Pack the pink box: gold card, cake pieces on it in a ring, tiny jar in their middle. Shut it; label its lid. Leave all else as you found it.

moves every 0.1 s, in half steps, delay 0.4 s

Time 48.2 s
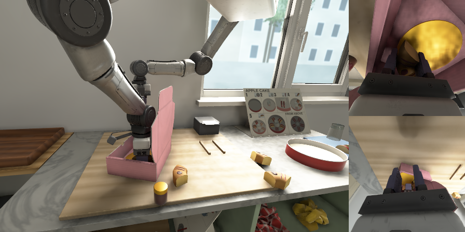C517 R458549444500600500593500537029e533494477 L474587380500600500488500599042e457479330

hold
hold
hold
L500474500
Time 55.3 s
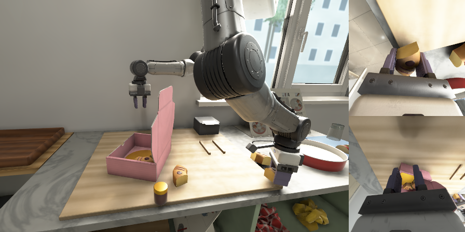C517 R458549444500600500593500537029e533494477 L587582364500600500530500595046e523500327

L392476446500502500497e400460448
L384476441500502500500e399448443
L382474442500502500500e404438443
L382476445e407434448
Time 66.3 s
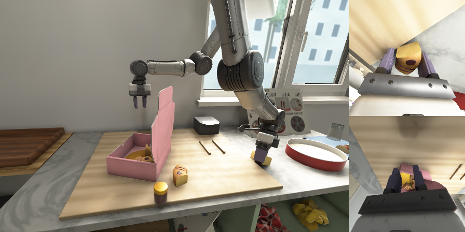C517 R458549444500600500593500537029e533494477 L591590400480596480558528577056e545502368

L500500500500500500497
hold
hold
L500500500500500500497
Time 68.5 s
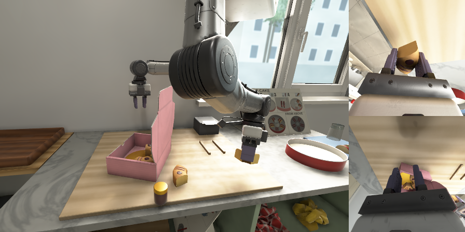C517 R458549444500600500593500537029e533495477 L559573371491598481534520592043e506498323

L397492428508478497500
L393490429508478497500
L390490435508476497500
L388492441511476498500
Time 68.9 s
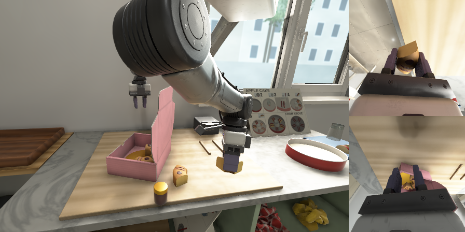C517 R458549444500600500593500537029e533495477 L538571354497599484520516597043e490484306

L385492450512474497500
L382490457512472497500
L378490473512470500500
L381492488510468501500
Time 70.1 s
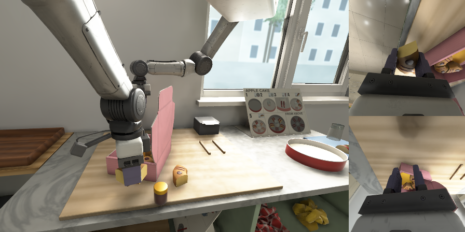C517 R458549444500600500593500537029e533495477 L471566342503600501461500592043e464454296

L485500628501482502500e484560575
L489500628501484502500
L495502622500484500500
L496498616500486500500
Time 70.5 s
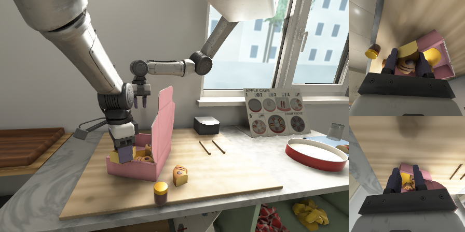C517 R458549444500600500593500537029e533494477 L462566366503600502445500583042e460465307

L498500589500490500500
L500500559500492500500
L499500529
hold
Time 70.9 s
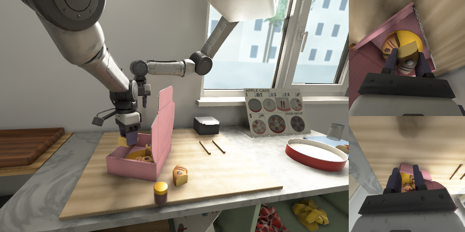C517 R458549444500600500593500537029e533495477 L460566391503600502435500576042e458477324

hold
hold
hold
hold
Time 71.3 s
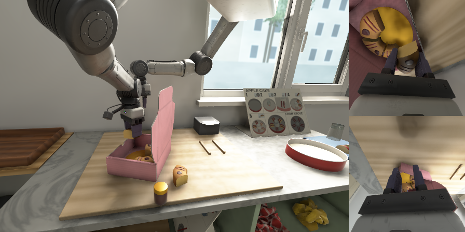C517 R458549444500600500593500537029e533495477 L460566403503600503432500573042e458480330

L512524497
L523546495
L524562497
L512564500
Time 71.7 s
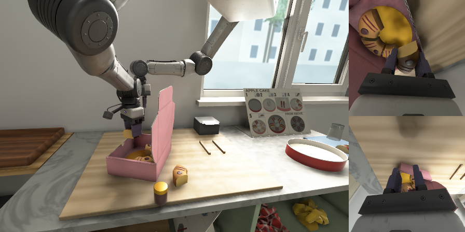C517 R458549444500600500593500537029e533495477 L460566402503600503432500573042e458480330

L503562501
L500556500
L502542499
L500528500498500501512
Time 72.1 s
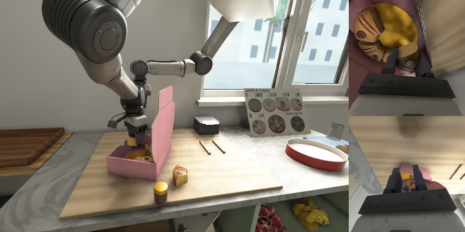C517 R458549444500600500593500537029e533495477 L464577402503600503432500573042e462485333

L500514500
hold
hold
hold
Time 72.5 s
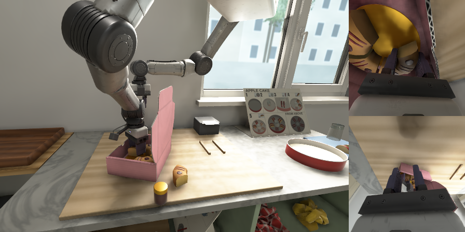C517 R458549444500600500593500537029e533495477 L464587402503600502432500573042e465489338

hold
L500474500
L500448500
L497428499
L499424498500500500508
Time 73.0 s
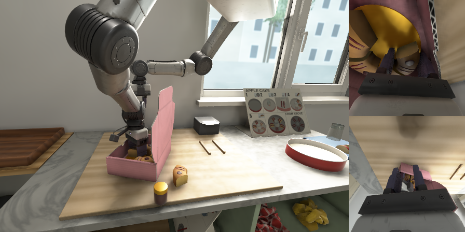C517 R458549444500600500593500537029e533495477 L464587402502600502432500573054e465489338

L501430490
L500444474500498500500
L500460448500494500500
L501470423500490500500
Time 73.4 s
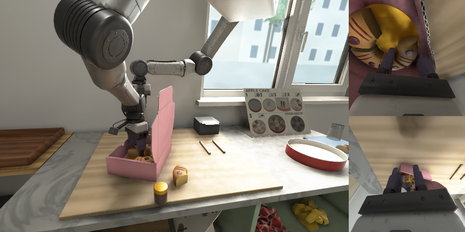C517 R458549444500600500593500537029e533495477 L464576402502600502432500573054e462484332

L503474398500488500500
L508474383500486500500
L516474376497484499500
L522474379498482501500
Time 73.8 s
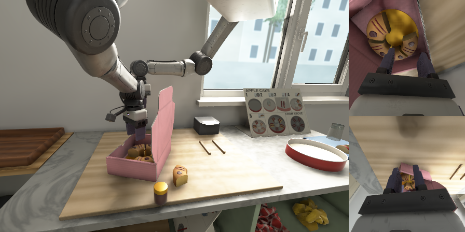C517 R458549444500600500593500537029e533495477 L464565395502600502430500571054e460477321

L534474383498480501500
L548476386498476501500
L562480396498474501500
L570486412498472501500
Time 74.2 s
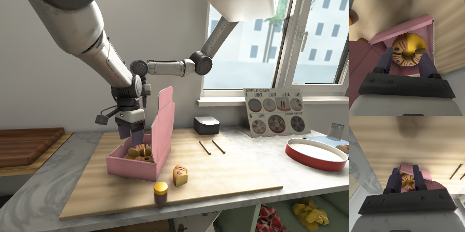C517 R458549444500600500593500537029e533495477 L466560371502600501423500563062e463463303

L579492438503470501500
L582500462507468500500
L584510491511468498500
L581516515512468497500
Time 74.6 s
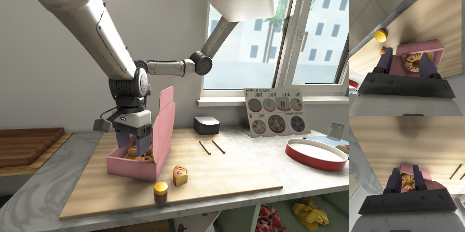C517 R458549444500600500593500537029e533495477 L476555348500600501413500549062e468450290

L573524543513468499500
L561530565513468499500e543566515
L547538588514470496500
L532540598511474495500
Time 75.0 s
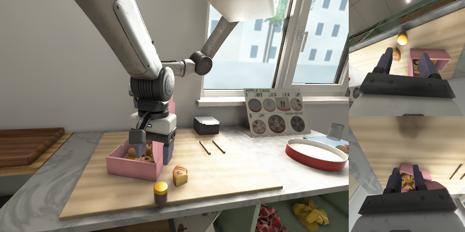C517 R458549444500600500593500537029e533495477 L493556342500600506404498528062e475451287

L520534582509478496500
L512526563506486498500
L504514533502492499500
L500506514
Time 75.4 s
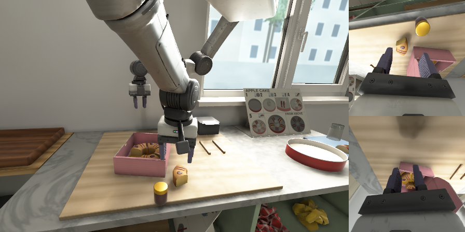C517 R458549444500600500593500537029e533495477 L504562356500599516400499506062e484466291

hold
L499500498500502500500
L500500500
hold
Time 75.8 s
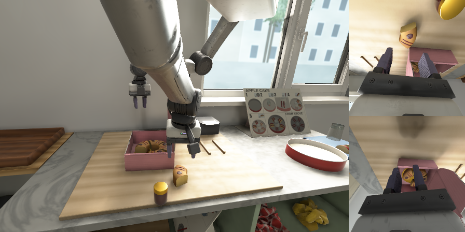C517 R458549444500600500593500537029e533495477 L507567367499598520400500496062e488473295

L501502497
L501518487504502500500
L501536480509502499500
L501550483507502500500
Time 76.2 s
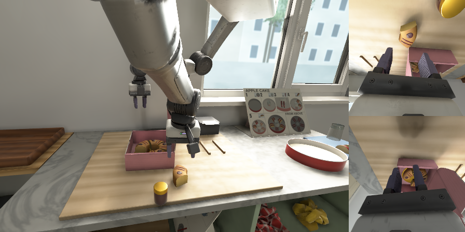C517 R458549444500600500593500537029e533495477 L507567367499598520400500497062e487473295

L501556494503502501497
L502560506
L499556510500500500500
L499550510500500500497
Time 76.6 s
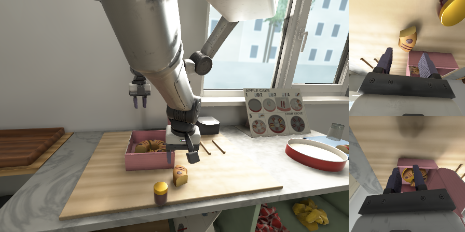C517 R458549444500600500593500537029e533495477 L507573364500597524400500498062e489473295

L499540510
L502524506
L499508503
hold
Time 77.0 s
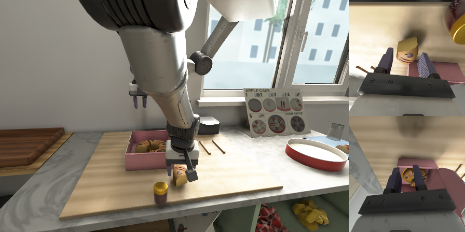C517 R458549444500600500593500537029e533495477 L507584366500597524400500499056e492480301

L499500498500500500497
hold
L500500500500500500497
hold
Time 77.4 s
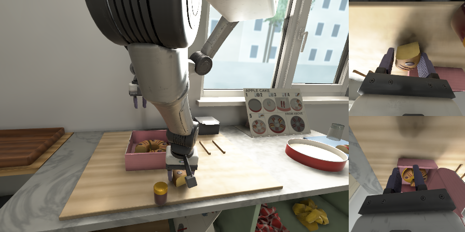C517 R458549444500600500593500537029e533495477 L507588366500597524400500499056e493482303

L500500500500500500497
hold
hold
L500500500500500500497
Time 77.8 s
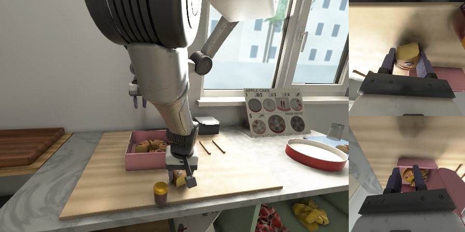C517 R458549444500600500593500537029e533495477 L507588366500597524400500499050e493482303

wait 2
L499478491500500500497
L500456481
L501438464
L501432457500498500497
L493438459e477444460
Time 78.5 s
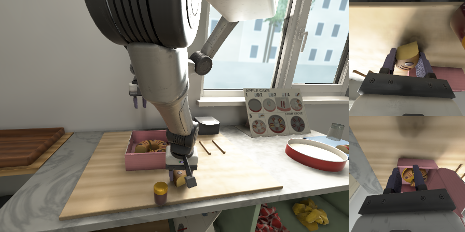C517 R458549444500600500593500537029e533495477 L507587366500597524400500499047e493481302

L482452469500494500500e474452471
L459470484500486500500
L436482496500474500497
L408488516500464500500
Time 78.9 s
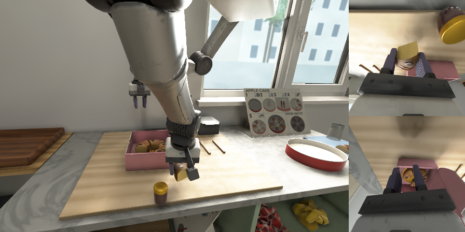C517 R458549444500600500593500537029e533495477 L507575359500597524400500498045e489470293

L394488535500456500500
L393488559500454500500
L407488577500454500500
L420490594500458500500
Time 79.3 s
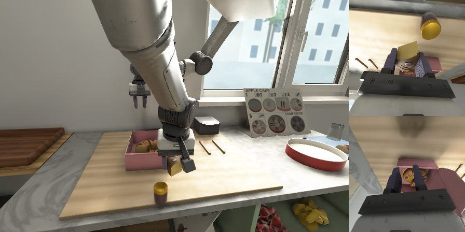C517 R458549444500600500593500537029e533494477 L497569356497597524401500485044e484465291

L433492603500460500497
L446494608501464502500e497566569
L459494607501468502500
L472496587500476500500
